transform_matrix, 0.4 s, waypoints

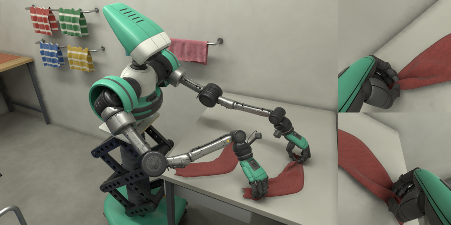R 634 -126 210, 1 -1 -100, 86 -51 2, 10, tips 17 41 119, 21 64 123, 4 69 123, -13 70 122, -28 72 110. L 759 122 209, 2 1 -100, -100 2 -2, 4, tips 17 -45 117, 21 -62 123, 4 -66 123, -12 -69 122, -28 -71 110. Base. Camera 676 -901 976, -40 77 -50, 89 45 -4
right matrix: 0.512 0.859 0.012 0.634 0.859 -0.512 -0.012 -0.126 -0.004 0.016 -1.000 0.210; gripper: 0.010; thumb: 0.017 0.041 0.119; index: 0.021 0.064 0.123; middle: 0.004 0.069 0.123; ring: -0.013 0.070 0.122; little: -0.028 0.072 0.110
left matrix: -0.017 -1.000 0.020 0.759 -1.000 0.017 0.010 0.122 -0.010 -0.020 -1.000 0.209; gripper: 0.004; thumb: 0.017 -0.045 0.117; index: 0.021 -0.062 0.123; middle: 0.004 -0.066 0.123; ring: -0.012 -0.069 0.122; little: -0.028 -0.071 0.110
base: 0.000 0.000 0.000

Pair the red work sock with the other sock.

right matrix: 0.512 0.859 0.010 0.634 0.859 -0.512 -0.011 -0.126 -0.004 0.015 -1.000 0.207; gripper: 0.018; thumb: 0.016 0.033 0.123; index: 0.021 0.064 0.124; middle: 0.004 0.067 0.125; ring: -0.013 0.063 0.122; little: -0.028 0.065 0.110
left matrix: -0.016 -1.000 0.016 0.758 -1.000 0.017 0.011 0.122 -0.011 -0.016 -1.000 0.205; gripper: 0.014; thumb: 0.015 -0.034 0.123; index: 0.021 -0.062 0.124; middle: 0.004 -0.066 0.124; ring: -0.012 -0.061 0.122; little: -0.028 -0.064 0.110
